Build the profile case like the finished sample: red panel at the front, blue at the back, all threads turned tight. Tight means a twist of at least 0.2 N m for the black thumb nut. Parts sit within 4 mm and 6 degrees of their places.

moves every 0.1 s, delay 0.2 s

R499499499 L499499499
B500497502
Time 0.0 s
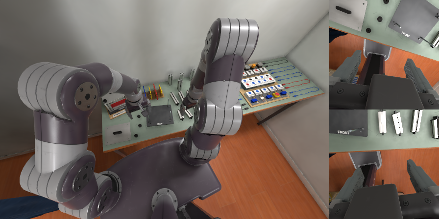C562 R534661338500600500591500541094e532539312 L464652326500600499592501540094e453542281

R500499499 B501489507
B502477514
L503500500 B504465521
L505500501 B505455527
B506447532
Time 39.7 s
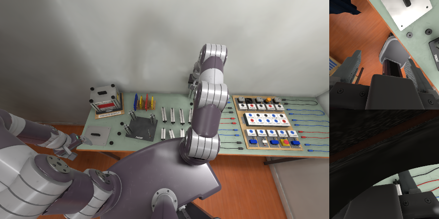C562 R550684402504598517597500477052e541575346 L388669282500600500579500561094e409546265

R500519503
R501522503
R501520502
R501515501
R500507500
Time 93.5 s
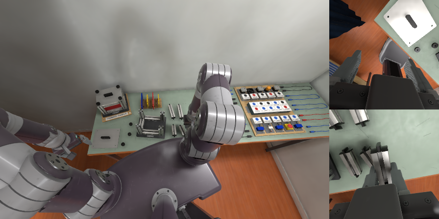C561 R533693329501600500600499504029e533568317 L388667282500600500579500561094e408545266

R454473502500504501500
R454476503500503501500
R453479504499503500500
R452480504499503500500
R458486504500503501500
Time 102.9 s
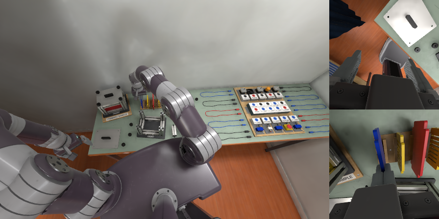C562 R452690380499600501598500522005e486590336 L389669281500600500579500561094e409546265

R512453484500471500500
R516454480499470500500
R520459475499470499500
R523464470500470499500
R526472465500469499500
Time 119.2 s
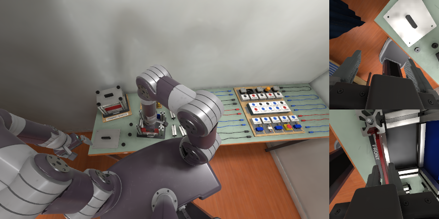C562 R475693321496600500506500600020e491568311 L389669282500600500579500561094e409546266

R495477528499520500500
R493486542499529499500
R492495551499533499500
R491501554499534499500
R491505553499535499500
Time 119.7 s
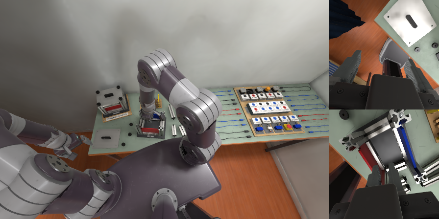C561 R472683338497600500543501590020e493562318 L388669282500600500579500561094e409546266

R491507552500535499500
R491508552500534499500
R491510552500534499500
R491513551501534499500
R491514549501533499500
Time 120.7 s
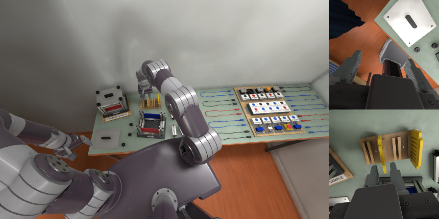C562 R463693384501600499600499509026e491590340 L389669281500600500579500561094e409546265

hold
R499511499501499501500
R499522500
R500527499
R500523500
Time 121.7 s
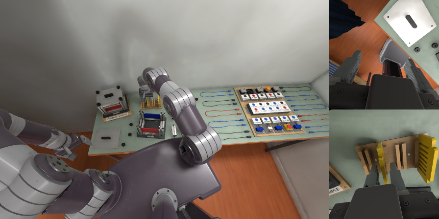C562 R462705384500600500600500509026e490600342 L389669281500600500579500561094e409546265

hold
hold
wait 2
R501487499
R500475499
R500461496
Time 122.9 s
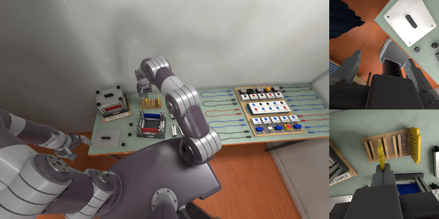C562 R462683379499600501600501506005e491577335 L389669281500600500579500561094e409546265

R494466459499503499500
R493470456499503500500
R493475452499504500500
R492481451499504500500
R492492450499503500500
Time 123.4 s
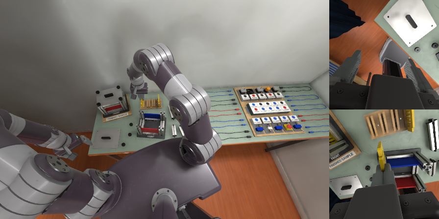C562 R458665359499600501600501501005e492558320 L389669282500600500579500561094e409546266

R492503452499503500500
R495518463499503500500
R497529477
R500531489500501500500
R501523496
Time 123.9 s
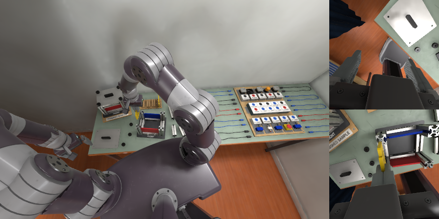C561 R455665338500600501600500495005e489554311 L389669282500600500579500561094e409546266

R501512499
hold
hold
hold
hold
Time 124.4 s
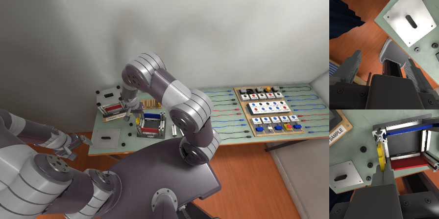C562 R454675335500600501600500495005e485560312 L389669282500600500579500561094e409546266

R502501500
R502503499499500500500
R502504499
R501504499
R501505500
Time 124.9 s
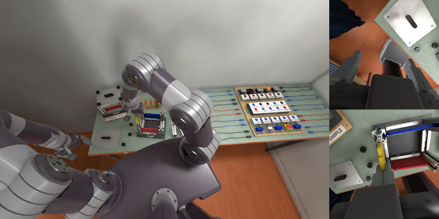C562 R454676335500600500600500495005e485561312 L389669282500600500579500561094e409546266

R501504500
R501502500
hold
hold
R502499499
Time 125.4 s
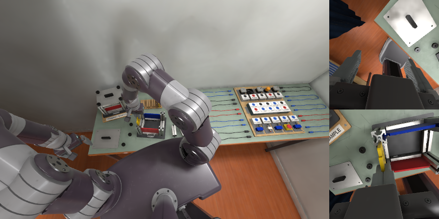C562 R454679336500600500600500495005e484563313 L389669282500600500579500561094e409546266

R502501499
R501509499
R501518499500501500500
R501526500
R501530500
R502528499
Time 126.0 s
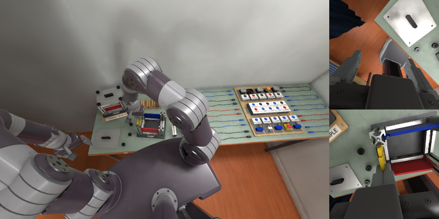C562 R454684335500600500600500494005e482566314 L389669282500600500579500561094e409546266

R502521499
R501510500
hold
hold
hold
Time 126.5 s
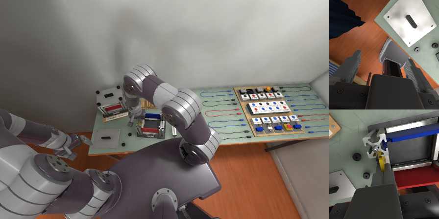C562 R454695335500600500600500494005e479575317 L389669282500600500579500561094e409546266

R501500499
R501502499
R501503499
R501503500
R501503500
R502503500
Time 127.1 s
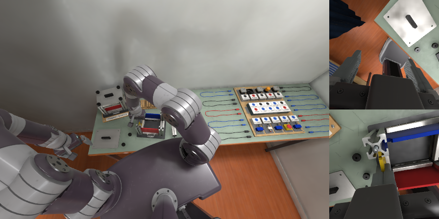C562 R454696335500600500600500494005e479576318 L389669282500600500579500561094e409546266

R502503499
R501503499
hold
hold
hold
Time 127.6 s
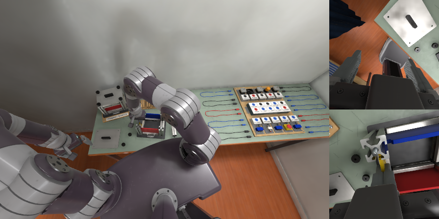C562 R454698335500600500600500494005e478578318 L389669282500600500579500561094e409546266

R502500500500500500515
hold
hold
R501499499
R501493499
R501482499
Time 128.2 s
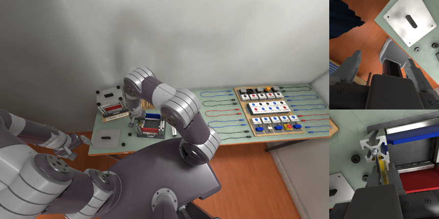C562 R454699336500600500600500494020e478578318 L389669282500600500579500561094e409546266

R502469502
R504459506500499500500
R510460515500498500506
R518469527500497500500
R525482537500497500500
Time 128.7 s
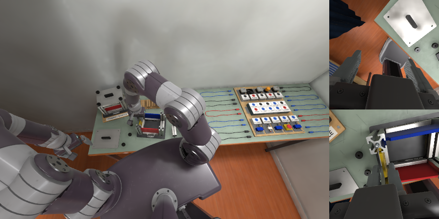C562 R455685337500600500600500495020e484566316 L389669282500600500579500561094e409546266

R528493543500496500500
R528503544500496500500
R528509544500497500500
R528513543500497500500
R528516543501497500500
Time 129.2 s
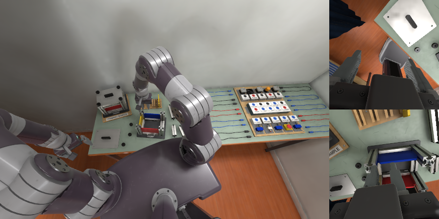C562 R468680358499600500600501501026e494567327 L389669282500600500579500561094e409546266

R527518542501497500500
R526520541501497499500
R524521536501497499500
R518519527501498500500
R511514516
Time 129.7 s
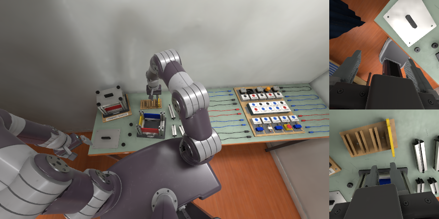C562 R480688378500600499600500506026e500577339 L389669282500600500579500561094e409546265

R505506506
R502501501
hold
hold
R500511500501499500500
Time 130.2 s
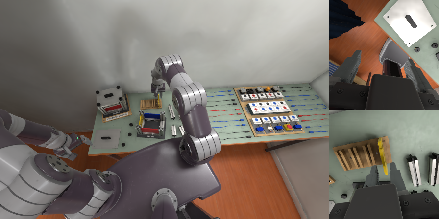C562 R485693386500600499600500508026e503585343 L389669281500600500579500561094e409546265

R500522500
R500527499
R500523499
R501513499
R501504499
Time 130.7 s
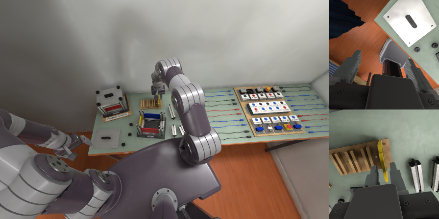C562 R484702386500600500600500509026e502593345 L389669282500600500579500561094e409546265

hold
R500499499500499500474
hold
R501499500500500500500
R501499500
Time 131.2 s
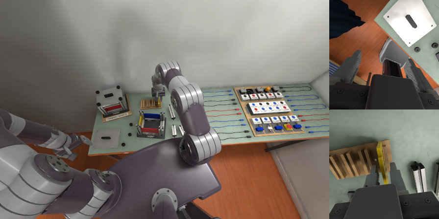C562 R484705386500600500600500510005e502594345 L389669282500600500579500561094e409546265

hold
hold
R501487499
R501474498
R501460495500501500500
R501452489500502500500
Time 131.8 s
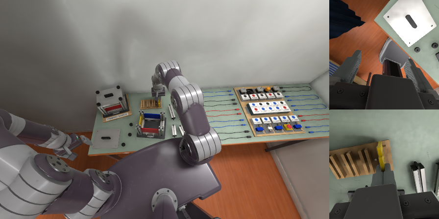C562 R484701386500600500600500509005e503589344 L389669281500600500579500561094e409546265

R502450481500503500500
R504453472499503500500
R505458465499503499500
R506462460499503499500
R506467456499503500500
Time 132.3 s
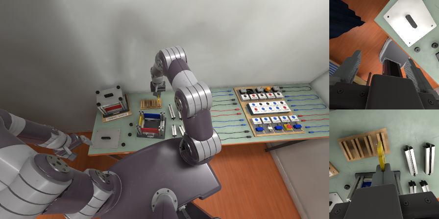C562 R486678377499600501600501505005e505566333 L389669281500600500579500561094e409546265

R507472452499503500500
R507477449499504500500
R507482447499504500500
R507491446498503500500
R507502449498503499500
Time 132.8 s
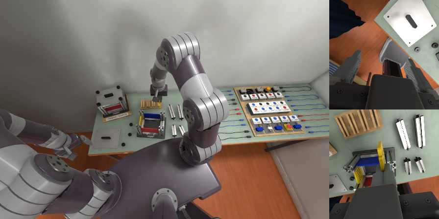C562 R489663354500600502600500499005e509548315 L389669282500600500579500561094e409546266

R506517460499503499500
R505529473499502500500
R503530487
R501524496
R501513499
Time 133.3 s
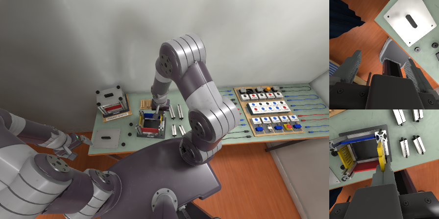C561 R492671334500600500600500495005e506550313 L388669282500600500579500561094e409546266

hold
hold
hold
hold
R501501500500501500500
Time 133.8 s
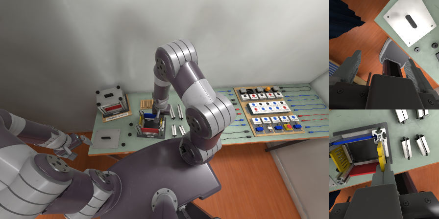C562 R492675333500600500600500495005e505553314 L389669282500600500579500561094e409546266

R502503500
R502504499
R501505499
R501505499
R501499499
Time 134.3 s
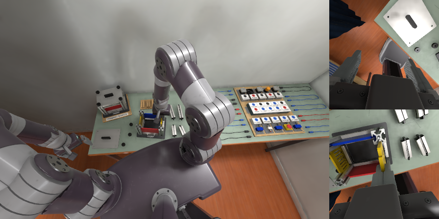C562 R492677333500600500600500494005e505554315 L388669282500600500579500561094e409546266

hold
hold
hold
hold
hold
hold
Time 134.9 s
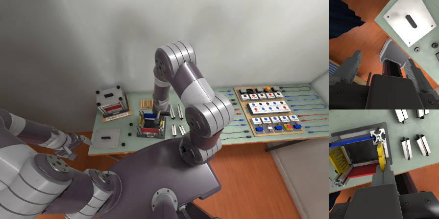C562 R492677333500600500600500494005e505554315 L388669282500600500579500561094e409546266

R500500500
R498501500
hold
R500501499
R502501499
R503501499
hold
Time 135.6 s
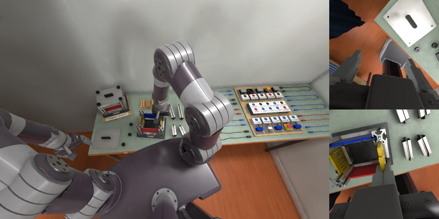C562 R491678333500600500600500494005e504555316 L388669282500600500579500561094e409546266

R502500499
hold
hold
R501508499
R501519499
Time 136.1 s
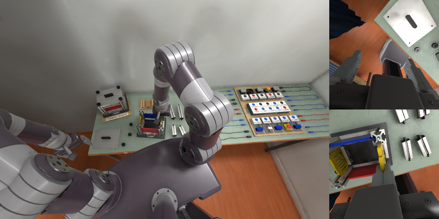C562 R492679333500600500600500494005e504555316 L388669282500600500579500561094e409546266

R501528499
R501532499
R501528499501500500500
R501520499
R501510499
